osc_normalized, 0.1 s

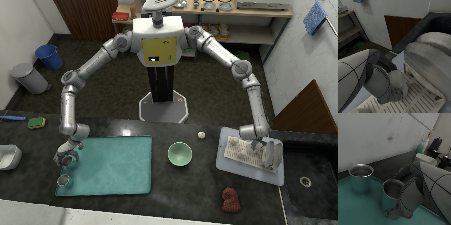R 730 -598 62, 40 -9 -91, 18 -97 18, 72, tips 11 7 134, 26 95 136, 7 95 135, -11 43 71. L 741 531 80, 35 18 -92, 70 -70 14, 44, tips 13 -19 134, 26 -78 135, 7 -81 135, -11 -47 60. Base. Camera 1092 -23 1137, -51 4 -86, 9 100 -1

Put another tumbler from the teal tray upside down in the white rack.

[0.000, 0.000, 0.000, 0.000, 0.000, 0.000, -0.38, 0.000, 0.000, 0.000, 0.000, 0.000, 0.000, 0.000, 0.000, 0.000, 0.000, 0.000, 0.000, 0.000, 0.000, 0.000, 0.000, 0.000, 0.000, 0.44, 0.000, 0.000, 0.000, 0.000, 0.000, 0.000, 0.000, 0.000, 0.000, 0.000, 0.000, 0.000, 0.000, 0.000, 0.000]
